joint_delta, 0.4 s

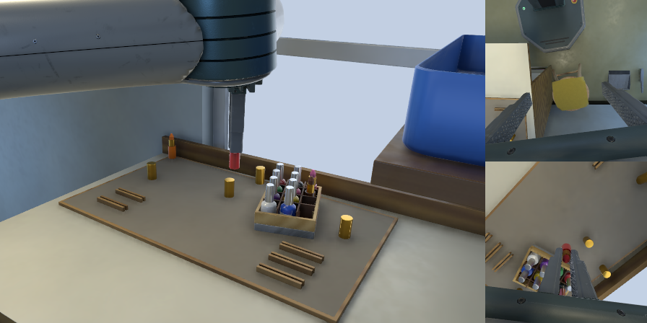R joints 102 64 -97 89 -85 93 -94, 607 -491 152, 0 1 -100, 87 49 1, 15. L joints 116 26 -73 128 -55 96 -72, 354 72 325, 0 0 -100, 0 100 0, 128. Torso joints 615. Base. Camera -109 -792 419, 87 34 -36, 38 -92 3

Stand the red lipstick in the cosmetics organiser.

R513518513337478542359485 B500500500
